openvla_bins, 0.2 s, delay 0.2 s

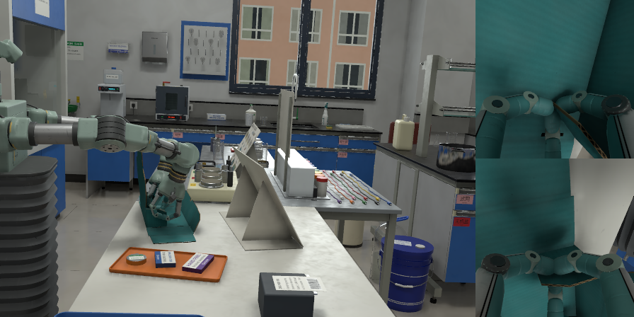R -264 204 1643, -39 90 21, -85 -44 28, 0, tips 0 -7 131, 5 2 131, -9 6 133. L -320 193 1830, -23 95 -21, -36 -28 -89, 2, tips 0 10 133, 8 -6 132, -5 -6 133. Base. Camera 1389, 5 -98 -17

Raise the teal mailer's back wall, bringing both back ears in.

128 128 128 128 128 128 11 128 128 128 128 128 128 129 130 129 128 132 129 128 128 128 0 128 131 130 131 126 132 125 126 133 128 128 128
